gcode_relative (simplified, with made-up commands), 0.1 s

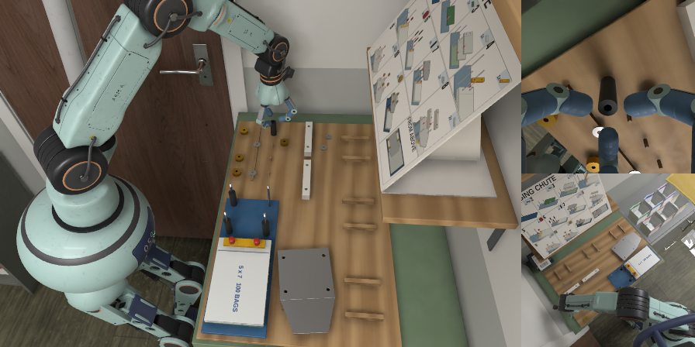R 366 361 64, 0 0 -100, 50 -87 0, 30, tips 0 -23 132, 20 12 132, -20 12 133. Base. Camera 482 -573 932, -12 64 -76, 99 11 -6

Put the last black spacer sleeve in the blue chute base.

G91 G1 X-0.1 Y0.0 Z-1.9
